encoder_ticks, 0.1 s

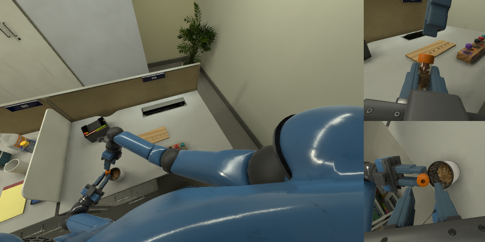R joints -45 37 55 34 -83 169, 418 295 195, -29 50 -82, 72 -44 -53, 36. L joints 63 -1 68 78 -101 -125, 388 345 130, 73 -67 -11, -68 -71 -19, 21. Torso joints 758. Base. Camera 98 -23 922, 53 -19 -83, -33 -94 0
1539,2471,2668,2438,1102,3973,36,2761,2041,2827,2940,894,621,21,758,0,0,2048

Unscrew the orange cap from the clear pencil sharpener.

1533,2480,2634,2448,1130,3961,36,2760,2040,2828,2940,894,621,14,758,0,0,2048
